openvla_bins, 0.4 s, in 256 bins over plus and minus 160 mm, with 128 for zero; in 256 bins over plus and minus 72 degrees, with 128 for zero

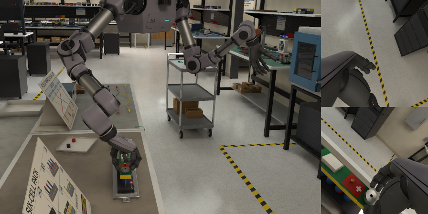R -128 213 1234, -2 96 27, 95 -6 29, 36, tips 15 21 124, 23 72 126, 5 72 125, -11 40 66, -27 37 60. L 558 -215 1748, 64 71 -29, 4 -42 -91, 96, tips 15 12 123, 26 -105 124, 5 -106 125, -16 -106 122, -40 -102 103. Base. Camera 672, 2 -96 -29

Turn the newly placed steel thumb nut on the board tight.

128 133 129 130 55 105 97 128 128 128 128 128 128 128 128 128 128 128 128 128 128 128 128 128 128 128 128 128 255 128 128 128 128 128 128 128 128 128 128 128 128 128 128 128 128 128 128
